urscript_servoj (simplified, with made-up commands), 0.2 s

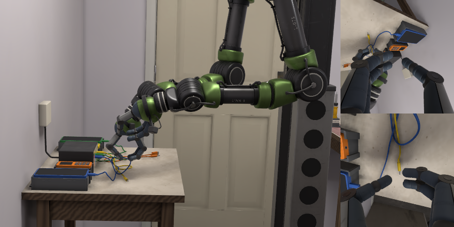R joints -36 1 87 -16 -46 -157, 475 36 887, 7 2 -100, -94 -34 -7, 18, tips 0 -18 130, 12 17 131, -12 17 130. L joints 8 -27 117 30 -20 -172, 467 182 1012, 57 -44 -70, 81 45 37, 17, tips 0 17 146, 12 -16 147, -12 -17 147. Torso joints 788. Base. Camera 393 1727 1347, -4 -98 -17, -100 3 3
right: servoj([-0.6301, 0.0225, 1.5122, -0.2773, -0.8079, -2.7460])
right: rq_move(219)
right: set_thumb([0.000, -0.018, 0.130])
right: set_index([0.012, 0.017, 0.131])
right: set_middle([-0.012, 0.017, 0.130])
left: servoj([0.1314, -0.4756, 2.0472, 0.5301, -0.3468, -3.0033])
left: rq_move(221)
left: set_thumb([0.000, 0.017, 0.146])
left: set_index([0.012, -0.016, 0.147])
left: set_middle([-0.012, -0.017, 0.147])
set_torso([0.788])
set_base([0.000, 0.000, 0.0000])

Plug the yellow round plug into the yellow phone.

right: servoj([-0.6292, 0.0230, 1.4976, -0.2778, -0.7894, -2.7400])
right: rq_move(218)
right: set_index([0.012, 0.018, 0.131])
left: servoj([0.1316, -0.4759, 2.0473, 0.5315, -0.3467, -3.0046])
left: set_thumb([0.000, 0.018, 0.145])
left: set_index([0.012, -0.017, 0.147])
set_base([0.000, 0.000, 0.0001])
